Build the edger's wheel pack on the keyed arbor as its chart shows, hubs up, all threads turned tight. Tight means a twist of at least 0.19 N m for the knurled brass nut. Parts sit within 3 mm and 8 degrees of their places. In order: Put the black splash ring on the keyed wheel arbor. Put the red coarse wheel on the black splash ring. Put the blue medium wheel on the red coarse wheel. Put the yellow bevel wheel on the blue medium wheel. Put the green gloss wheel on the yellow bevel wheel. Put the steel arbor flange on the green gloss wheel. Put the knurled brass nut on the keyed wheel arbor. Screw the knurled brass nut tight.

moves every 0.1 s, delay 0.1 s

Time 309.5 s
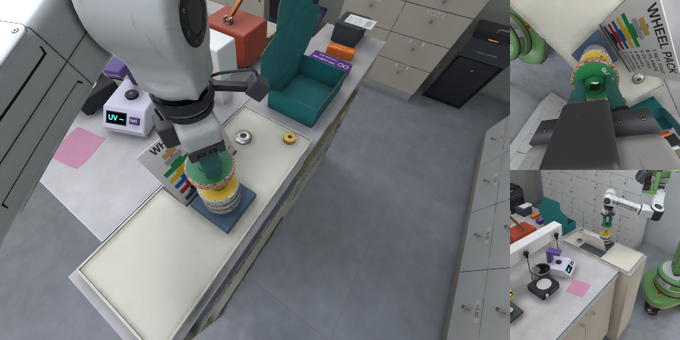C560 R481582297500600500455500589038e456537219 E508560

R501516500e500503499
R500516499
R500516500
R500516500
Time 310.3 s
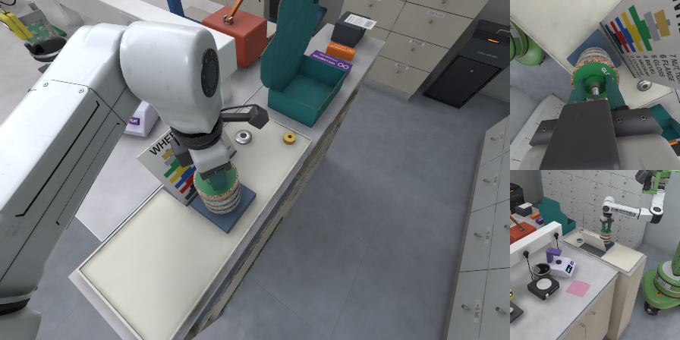C560 R481595298500600500455500589038e456542219 E508560

R500500500
hold
hold
hold
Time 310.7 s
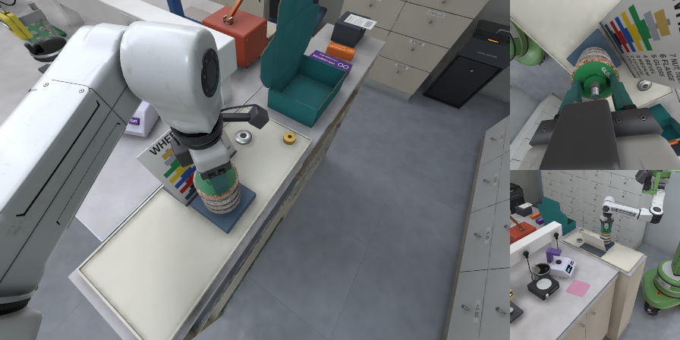C560 R481595298500600500455500590053e456543219 E508560

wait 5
R499500499
hold
hold
hold
R504493502500500500512
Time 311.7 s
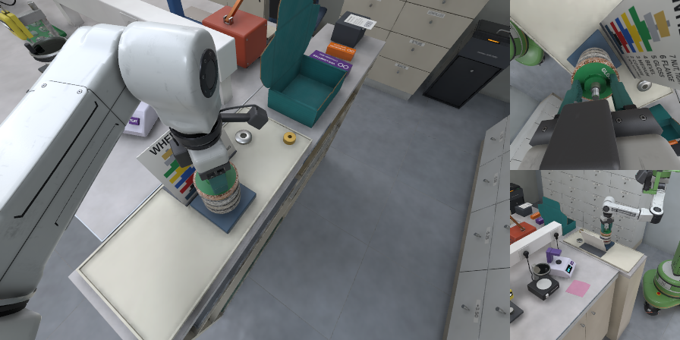C560 R481595298500600500455500589053e456543219 E508560

R509487504
R517487509
R523491514
R522494523
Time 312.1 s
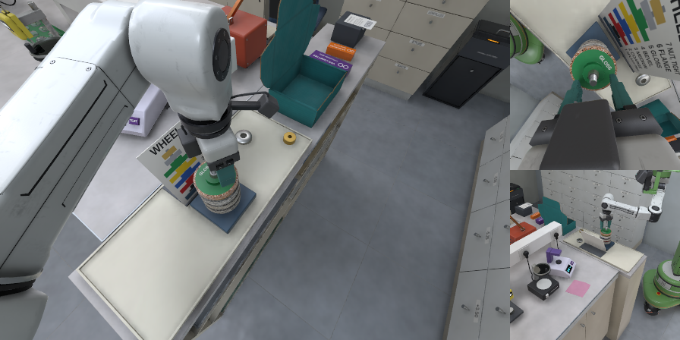C560 R486590301500600500455500589057e457541222 E508560

R516497531
R509504538
R505512542
R503523544
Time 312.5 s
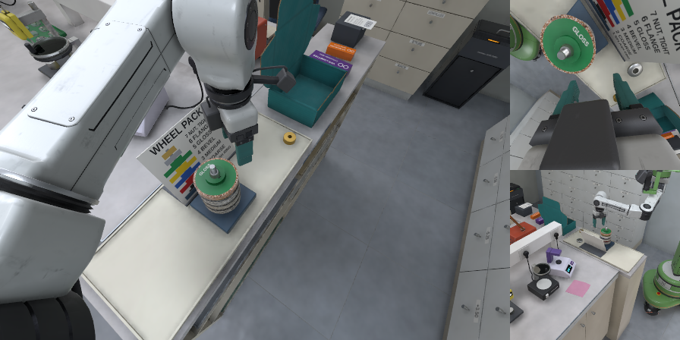C560 R491591314500600500455500589065e462540236 E508560

R503532545
R503538547
R502539548
R502536545
